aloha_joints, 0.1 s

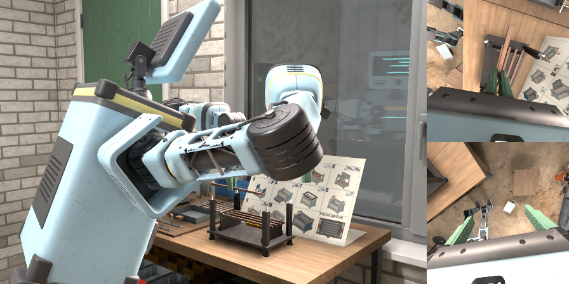R joints 147 75 -94 128 -64 108 -124, 330 -340 305, 1 0 -100, 0 -100 0, 110. L joints 126 28 -98 111 101 -85 11, 427 89 180, 0 1 -100, 94 34 1, 6. Torso joints 446. Base. Camera -263 -1110 482, 46 88 -11, 89 -46 0
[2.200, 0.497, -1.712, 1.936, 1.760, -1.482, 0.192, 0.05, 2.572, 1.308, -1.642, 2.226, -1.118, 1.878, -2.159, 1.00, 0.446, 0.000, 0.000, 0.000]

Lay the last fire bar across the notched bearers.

[2.173, 0.391, -1.739, 1.878, 1.733, -1.434, 0.236, 0.00, 2.573, 1.306, -1.641, 2.226, -1.117, 1.877, -2.157, 1.00, 0.446, 0.000, 0.000, 0.000]
